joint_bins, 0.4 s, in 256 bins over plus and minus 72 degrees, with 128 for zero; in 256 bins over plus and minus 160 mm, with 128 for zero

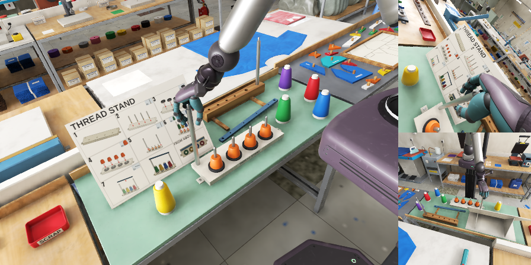R joints -26 41 8 109 -1 -5 -9, 477 309 217, 0 -1 -100, 75 66 -1, 30, tips 15 24 124, 24 69 125, 6 69 125, -10 40 66, -22 39 60. Torso joints 846. Base. Camera -110 528 690, 71 -29 -64, -46 -88 -11

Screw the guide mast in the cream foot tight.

176 154 184 114 92 162 87 79 128 128 128 128 128 128 128 128 128 128 128 128 128 128 128 128 128 128 128
